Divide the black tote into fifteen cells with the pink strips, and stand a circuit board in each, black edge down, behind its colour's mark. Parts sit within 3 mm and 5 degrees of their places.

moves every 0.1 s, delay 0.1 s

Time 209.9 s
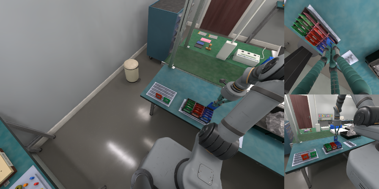C558 R631670337499600499556501583005e604555305

hold
hold
R500511500
R500522501
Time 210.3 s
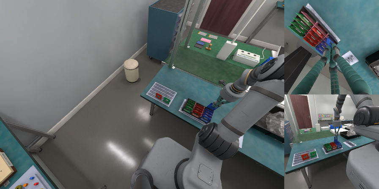C558 R631671337499600500556500583005e604556305

R500528501
R500527500
R500521499
R500514500
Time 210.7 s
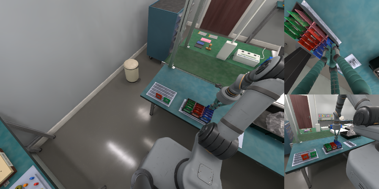C558 R631681337499600499556501583005e607561309

R500508500
R500505500
hold
R500501500500500500510
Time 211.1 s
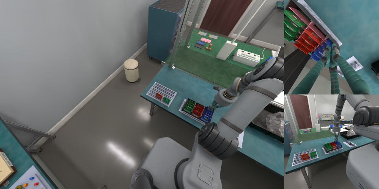C558 R631686336499600500556501583005e609563311

R500500501500500500507
hold
R500500500
hold
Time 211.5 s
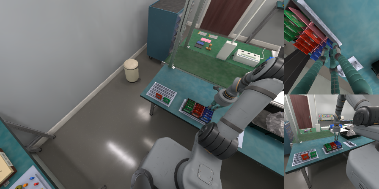C558 R631686337499600500556501583013e609563311

hold
hold
R499486500
R495474502500500500509
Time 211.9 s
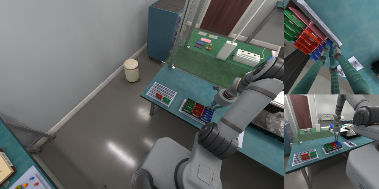C558 R631686337499600500556501583013e609563311

R478475507
R459486514
R449495518
R448499518
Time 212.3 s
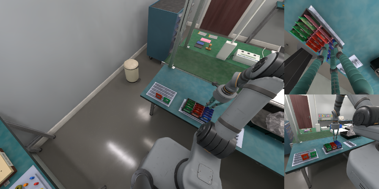C558 R619677341500600500556500583022e596556311

R449500517
R449501517
R448501519
R448501519
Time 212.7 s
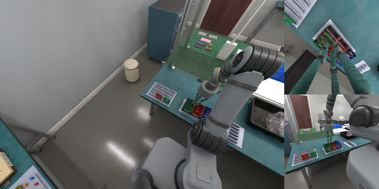C558 R597677348500600499556501583022e581555317

R449500518
R449500517
R449501517
R449501518e470504510
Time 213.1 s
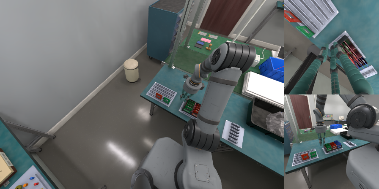C558 R575677356500600499556501583022e565556322

R449501518
R449501518
R448501518
R449501518
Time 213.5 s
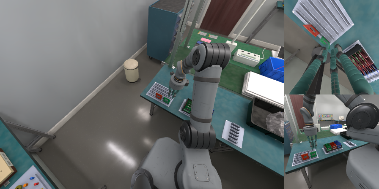C558 R552678363500600499556501583022e551559326

R458504515
R469506511
R483504506
hold
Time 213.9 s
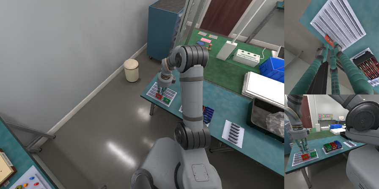C558 R537679369501600499556501583022e543562329

hold
hold
hold
R500508500
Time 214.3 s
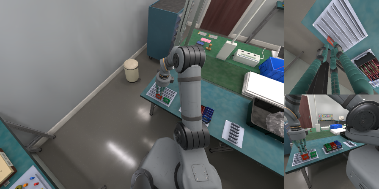C558 R536679369500600499556501583022e542563329

R500515499
R500516499
R500513500500500500478
R500509500
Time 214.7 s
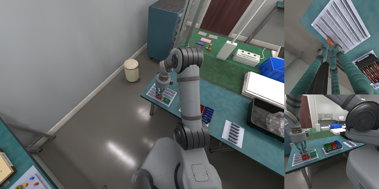C558 R536684369500600499556501583022e542565331

R500506500
hold
hold
hold
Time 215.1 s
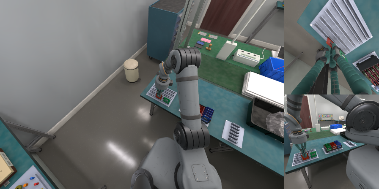C558 R536687369500600499556501583006e541567332

R500486500
R500469500
R501455500
R504450498
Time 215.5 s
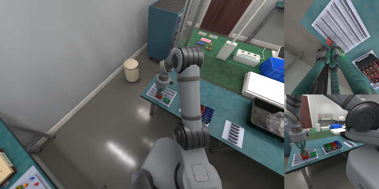C558 R536681369500600500556500583005e542563329

R519457494
R536471489
R548486486
R553496485
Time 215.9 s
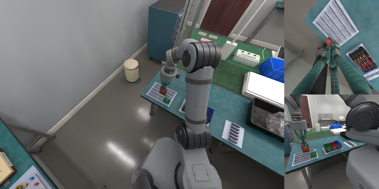C558 R546662366500600500556500583005e551552318

R554500485
R554500484
R554500484
R554500484
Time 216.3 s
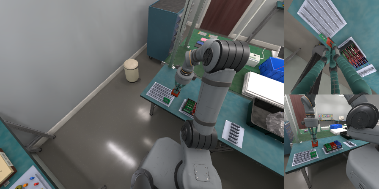C558 R566662360499600499556501583005e562550315

R553500485
R553500485
R554500484
R554501484
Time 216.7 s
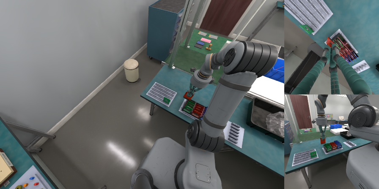C558 R592662353499600499556501583005e580550310

R553506485
R548512487
R534519491
R518523495
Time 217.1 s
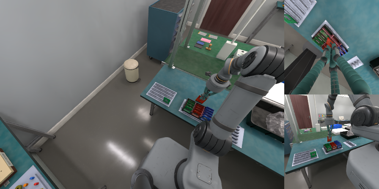C558 R614665347499600499556501583005e593553309

R506516499
R500505500
hold
hold
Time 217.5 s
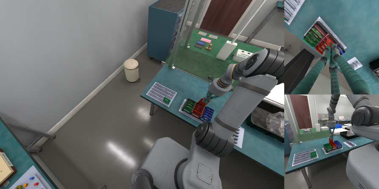C558 R616671346499600499556501583005e595555311

R500511500
R500522500
R500528500
R500527500
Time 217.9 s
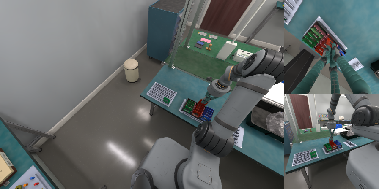C558 R616677346499600499556501583005e597559314

R500521500
R500514500
R500508500
R500505500
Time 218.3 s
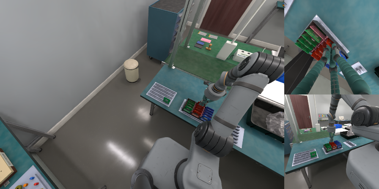C558 R616685346499600499556501583005e599563317

hold
R500501500500500500510
R500501500500500500507
hold
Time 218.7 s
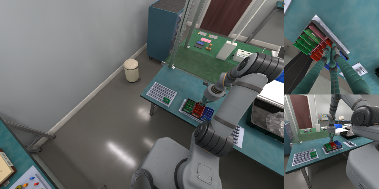C558 R616686346499600499556501583010e599564318

hold
hold
hold
R499485500
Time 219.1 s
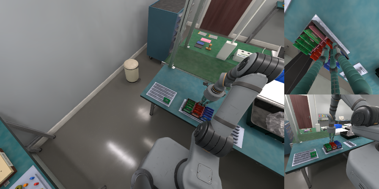C558 R616686346499600499556501583013e599564318

R494473501500500500509
R476475504
R457486508
R447495511
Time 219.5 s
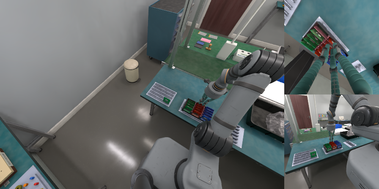C558 R612678347499600500556500583018e594558315

R446500511
R447501511
R446501511
R445501511
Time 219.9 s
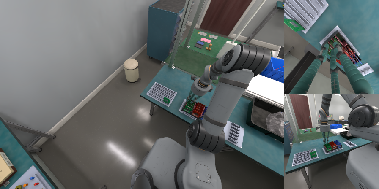C558 R590677351500600499556501583022e578555318

R445501510
R446501510
R448502510
R456504509
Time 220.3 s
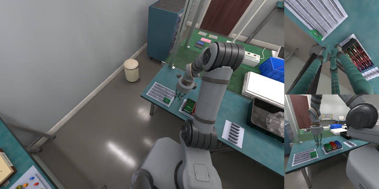C558 R566677356500600499556501583022e562555322

R466506507
R482504504
hold
R500500500
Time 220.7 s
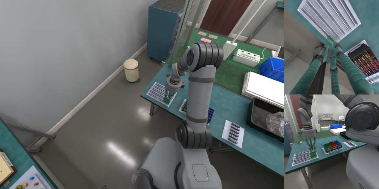C558 R552679359501600499556501583022e552557324

hold
R500502500
R501508500
R501514499
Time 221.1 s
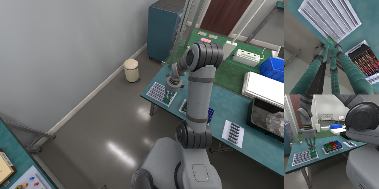C558 R551680359500600499556501583022e552558325

R500515500
R500513500500500500478
R500509500
R500506500
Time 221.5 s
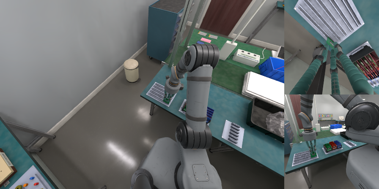C558 R552686358500600499556501583020e552562328

hold
hold
hold
hold
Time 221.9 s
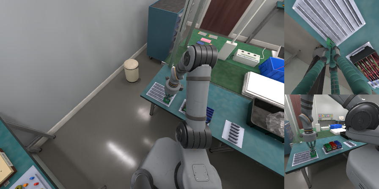C558 R551687358500600499556501583006e552562329

R500487500
R500473500
R500461500
R502455499
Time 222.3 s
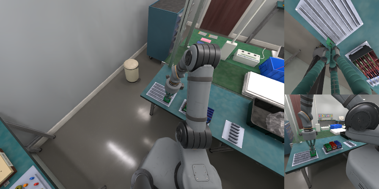C558 R551681358500600499556501583005e552558325

R513457499
R527465498
R540480498
R548493497
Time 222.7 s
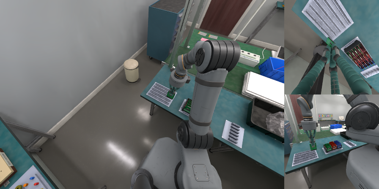C558 R557664358500600500556500583005e555550315

R551500497
R551500497
R551500497
R551501497
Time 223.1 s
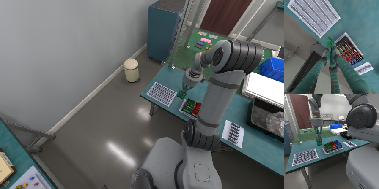C558 R580662357499600499556501583005e571550313

R549507497
R544514498
R529520499
R514521500
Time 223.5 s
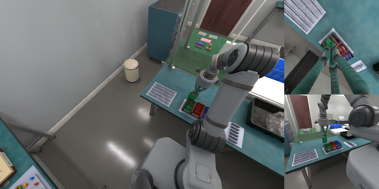C558 R598665356499600499556502583005e581553314

R504513500501500499500
hold
R500500500
hold
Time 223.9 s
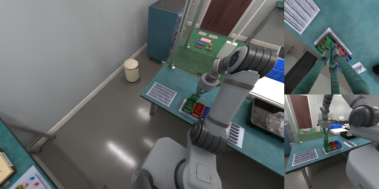C558 R602671356500600500556501583005e585556316

R499502500
R499511500
R500521500
R500527500
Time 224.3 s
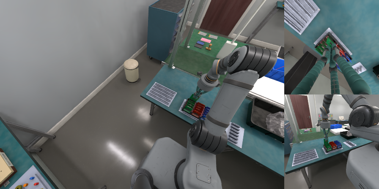C558 R602673356500600499556501583005e585557318

R500527500
R500521500
R500514500
R500509500
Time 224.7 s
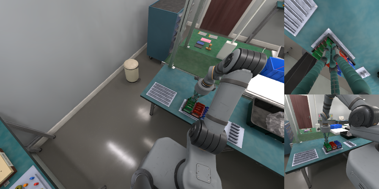C558 R602684356499600499556501583005e588564323

R500505500
R500502500
R500500500500500500510
R500500500500500500507
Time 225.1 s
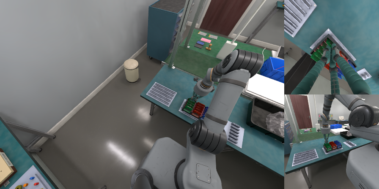C558 R602686356500600499556501583006e588564324

hold
hold
R500500500
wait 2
R500492500
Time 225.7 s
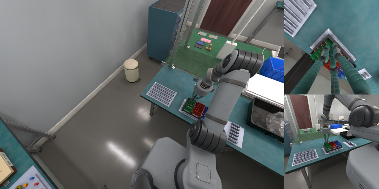C558 R602686356500600499556501583013e588564324

R500481500500500500540
R500470500500500500540
R500465500500500500540
R500466500500500500540
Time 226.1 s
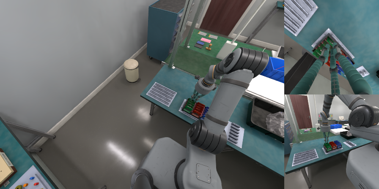C558 R602679356500600500556500583018e586560320

R500473500499500501540
R500485500499500501540
R500495500499500500540
R500500500500500500540
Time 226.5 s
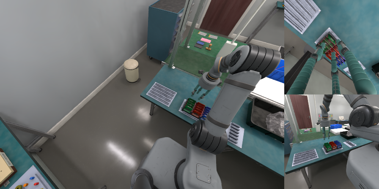C558 R602667356499600499556501583056e584555315

R499501500500500500540
R500500500500500500540
hold
hold
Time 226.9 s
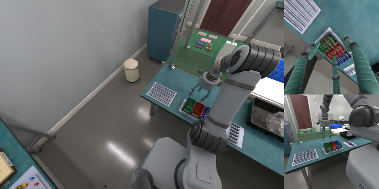C558 R602667356499600499556501583092e584555315

hold
hold
hold
hold
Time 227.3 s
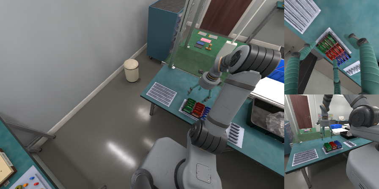C558 R602667356499600499556501583109e584555315

hold
hold
hold
hold
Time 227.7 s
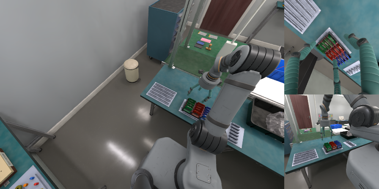C558 R602667356499600499556501583109e584555315

hold
hold
hold
hold
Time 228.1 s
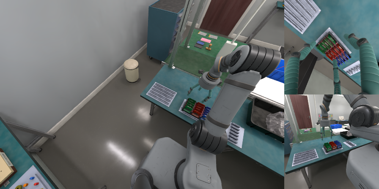C558 R602667356499600499556501583109e584555315

done
